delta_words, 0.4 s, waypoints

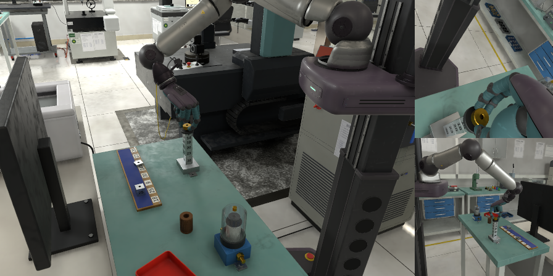R -60 440 915, 0 100 1, 87 0 -50, 17, tips 11 31 124, 24 62 125, 6 64 125, -10 40 59, -21 40 54. Base. Camera 1455, 1 47 88, 100 -1 0

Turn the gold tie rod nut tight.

R right 1 up 1 away 2 cw 55 close 17t509516495i498493498m499490496r499502497l500501498 B500500500
